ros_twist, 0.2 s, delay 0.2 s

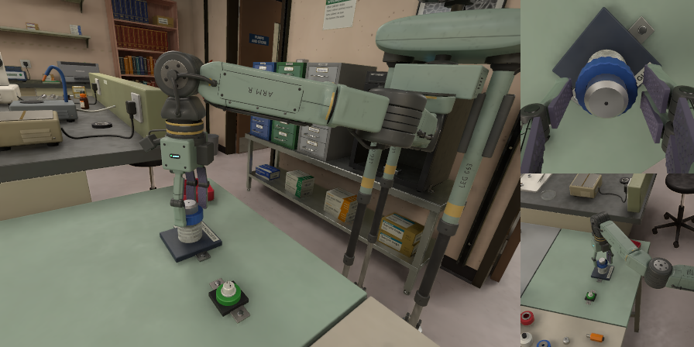R 837 -223 77, 0 0 -100, -84 -55 0, 64. Camera 1071 175 333, -69 -63 -36, -69 72 6

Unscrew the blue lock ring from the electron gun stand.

twist: {linear: {x: -0.001, y: 0.000, z: 0.002}, angular: {x: 0.00, y: 0.00, z: -2.25}}
gripper: {position: 0.064}
